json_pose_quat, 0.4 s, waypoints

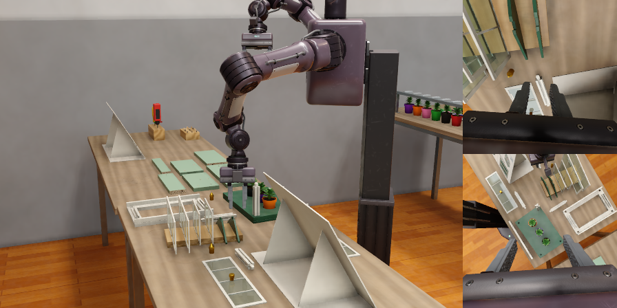R 335 -95 543, -3 33 -94, 100 10 0, 74. L 324 272 141, -4 20 -98, -98 -22 0, 31. Base. Camera -29 1832 732, 22 -94 -26, -97 -23 -1
{"right": {"position": [0.335, -0.095, 0.543], "rotation": [0.126, -0.663, -0.729, -0.114], "gripper": 0.074}, "left": {"position": [0.324, 0.272, 0.141], "rotation": [0.064, -0.778, 0.621, 0.079], "gripper": 0.031}, "base": [0.000, 0.000, 0.000]}

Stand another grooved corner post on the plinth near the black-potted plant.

{"right": {"position": [0.334, -0.095, 0.543]}, "left": {"position": [0.307, 0.341, 0.048], "rotation": [0.122, -0.854, 0.451, 0.229]}}
